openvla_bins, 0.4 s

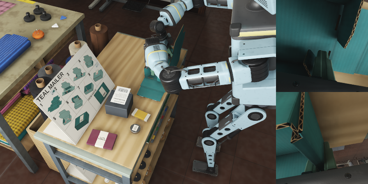R 217 -241 1588, 50 71 50, 36 -70 62, 9. L 90 -112 1479, 6 69 72, -37 69 -62, 0. Base. Camera 1895, 0 -66 -75

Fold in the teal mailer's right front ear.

128 128 128 128 128 128 0 115 112 146 128 128 128 1 128 128 128
